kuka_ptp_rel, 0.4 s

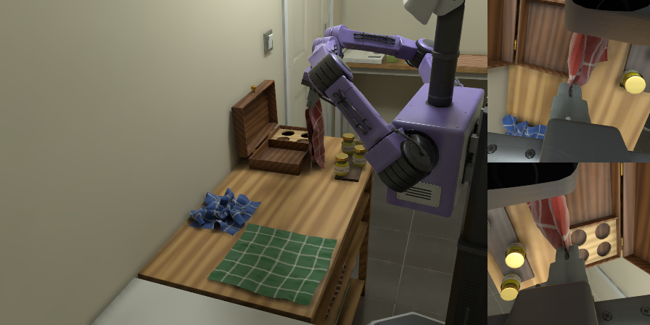R joints 121 64 81 107 -44 -107 -22, 511 -265 1071, 27 10 -96, 95 16 29, 3. L joints 131 -9 70 69 -33 -84 14, 494 -159 1070, 31 -13 -94, -95 -15 -29, 3. Torso joints 689. Base. Camera -167 1277 1642, 50 -74 -45, -85 -53 -7

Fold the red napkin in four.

R: PTP_REL {A1 -4.11, A2 -3.60, A3 1.77, A4 -5.14, A5 -5.47, A6 5.07, A7 -3.86}
R: GRIP(0.0)
L: PTP_REL {A1 -2.23, A2 -1.45, A3 -2.46, A4 -4.61, A5 -3.10, A6 1.53, A7 -3.71}
L: GRIP(3.9)
SET_torso({t1 -1.2})
